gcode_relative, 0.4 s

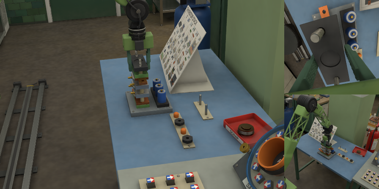R 772 14 163, 0 0 -100, 100 0 0, 60. Base. Camera 592 -1401 793, 11 88 -46, 99 -16 -5

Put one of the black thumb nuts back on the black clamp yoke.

G91 G1 X-0.2 Y-0.9 Z71.4 A0.1 B-0.1 C0.6 S60.0
